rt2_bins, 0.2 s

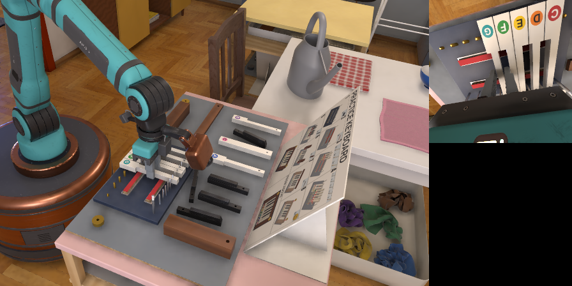R 735 -162 53, 0 0 -100, -13 99 0, 18. Camera 1153 -713 731, -32 70 -64, 88 47 8

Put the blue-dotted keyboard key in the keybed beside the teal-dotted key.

0 128 128 134 128 128 128 213
